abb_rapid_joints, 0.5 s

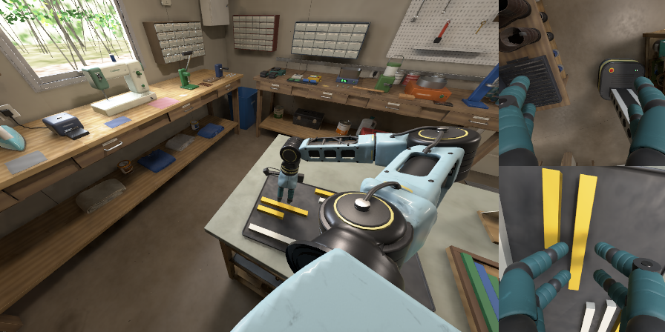R joints 72 109 -94 121 85 -71 75, 286 -463 81, -4 1 -100, 48 -88 -3, 28, tips 19 -22 131, 19 22 132, -19 22 131, -19 -22 131. L joints 71 82 -46 107 -85 115 -64, 393 411 303, 0 0 -100, 0 -100 0, 112, tips 19 66 131, 19 -66 131, -19 -66 131, -19 66 131. Torso joints 727. Base. Head -47 42. Camera 108 -62 614, 50 -55 -67, -73 -68 0
T_ROB_R: MoveAbsJ [72.2,108.7,-94.1,121.4,85.0,-71.2,74.6], vmax, fine, tool0;
T_ROB_R: g_MoveTo 28.3;
T_ROB_R: Set_thumb [18.8,-22.4,131.4];
T_ROB_R: Set_index [18.6,22.1,131.5];
T_ROB_R: Set_middle [-18.6,22.0,130.9];
T_ROB_R: Set_ring [-18.6,-21.6,130.9];
T_ROB_L: MoveAbsJ [71.2,82.0,-46.4,107.5,-84.7,114.6,-64.3], vmax, fine, tool0;
T_ROB_L: g_MoveTo 111.7;
T_ROB_L: Set_thumb [18.6,66.1,131.0];
T_ROB_L: Set_index [18.6,-66.1,131.0];
T_ROB_L: Set_middle [-18.6,-66.1,131.0];
T_ROB_L: Set_ring [-18.6,66.1,131.0];
Set_torso [727.2];
Set_base [0.0,0.0,0.0];
Set_head [-47.3,42.0];

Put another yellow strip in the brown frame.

T_ROB_R: MoveAbsJ [68.6,100.8,-95.9,127.1,76.3,-66.2,98.7], vmax, fine, tool0;
T_ROB_R: g_MoveTo 28.0;
T_ROB_R: Set_thumb [18.8,-21.8,130.9];
T_ROB_R: Set_index [18.6,21.9,131.5];
T_ROB_R: Set_middle [-18.6,21.3,130.7];
T_ROB_R: Set_ring [-18.6,-21.0,130.8];
T_ROB_L: MoveAbsJ [71.2,82.2,-46.4,107.6,-84.5,114.6,-64.4], vmax, fine, tool0;
